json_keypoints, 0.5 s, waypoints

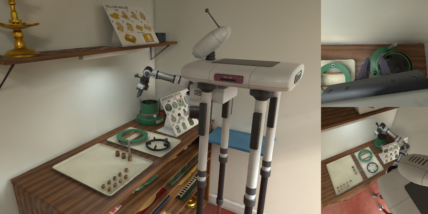R 846 -163 1105, 46 -2 -89, 23 -96 15, 26. Base. Camera -401 1225 1613, 57 -76 -31, -80 -59 -2
{"arm": {"points": [790.0, -159.7, 1211.5, 840.3, -140.6, 1101.9, 850.8, -184.6, 1108.5]}, "base": [0.0, 0.0, 0.000]}

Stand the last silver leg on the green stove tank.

{"arm": {"points": [689.2, -1.7, 1208.9, 721.4, 12.5, 1091.9, 750.5, -20.3, 1104.9]}, "base": [-0.1, 0.1, 0.000]}
